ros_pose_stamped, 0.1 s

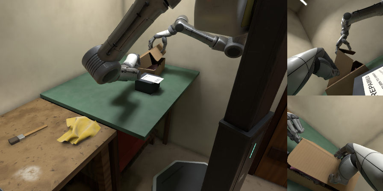R 591 -186 973, 13 7 -99, 89 42 15, 68, tips 14 20 134, 25 103 136, 6 105 135, -11 103 132. L 558 3 923, 41 -71 -57, -29 49 -82, 0, tips 18 -46 135, 18 -56 136, 7 -48 71, -11 -45 63. Base. Camera -305 725 1350, 65 -58 -50, -65 -76 3
right_pose: {position: {x: 0.5907, y: -0.1859, z: 0.9726}, orientation: {x: 0.534, y: 0.842, z: 0.065, w: 0.037}}
right_gripper: {position: 0.0679}
right_thumb: {thumb_x: 0.0136, thumb_y: 0.0203, thumb_z: 0.1336}
right_index: {index_x: 0.0250, index_y: 0.1033, index_z: 0.1359}
right_middle: {middle_x: 0.0065, middle_y: 0.1053, middle_z: 0.1351}
right_ring: {ring_x: -0.0111, ring_y: 0.1032, ring_z: 0.1318}
left_pose: {position: {x: 0.5582, y: 0.0034, z: 0.9229}, orientation: {x: -0.232, y: 0.856, z: -0.446, w: 0.120}}
left_gripper: {position: 0.0000}
left_thumb: {thumb_x: 0.0177, thumb_y: -0.0458, thumb_z: 0.1346}
left_index: {index_x: 0.0181, index_y: -0.0556, index_z: 0.1357}
left_middle: {middle_x: 0.0068, middle_y: -0.0481, middle_z: 0.0710}
left_ring: {ring_x: -0.0113, ring_y: -0.0450, ring_z: 0.0631}
base: {forward: 0.0000, left: 0.0000, turn_left: 0.000}

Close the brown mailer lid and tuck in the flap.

right_pose: {position: {x: 0.5932, y: -0.1852, z: 0.9670}, orientation: {x: 0.533, y: 0.835, z: 0.117, w: 0.073}}
right_gripper: {position: 0.0630}
right_thumb: {thumb_x: 0.0136, thumb_y: 0.0236, thumb_z: 0.1331}
right_index: {index_x: 0.0251, index_y: 0.1019, index_z: 0.1359}
right_middle: {middle_x: 0.0065, middle_y: 0.1037, middle_z: 0.1351}
right_ring: {ring_x: -0.0111, ring_y: 0.1035, ring_z: 0.1319}
left_pose: {position: {x: 0.5581, y: 0.0034, z: 0.9230}, orientation: {x: -0.232, y: 0.856, z: -0.446, w: 0.120}}
left_thumb: {thumb_x: 0.0197, thumb_y: -0.0663, thumb_z: 0.1261}
left_index: {index_x: 0.0220, index_y: -0.0342, index_z: 0.1262}
left_middle: {middle_x: 0.0068, middle_y: -0.0481, middle_z: 0.0720}
left_ring: {ring_x: -0.0113, ring_y: -0.0451, ring_z: 0.0630}
base: {forward: 0.0000, left: -0.0001, turn_left: 0.000}
